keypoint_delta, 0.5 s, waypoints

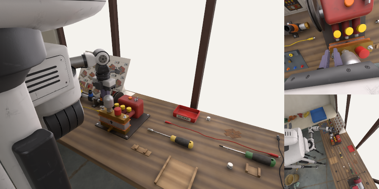R -187 431 755, 0 100 0, 85 0 -52, 14. Base. Camera 567, 0 47 88, 100 0 0

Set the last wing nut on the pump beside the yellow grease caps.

R486503476504501497496501502 B500500500
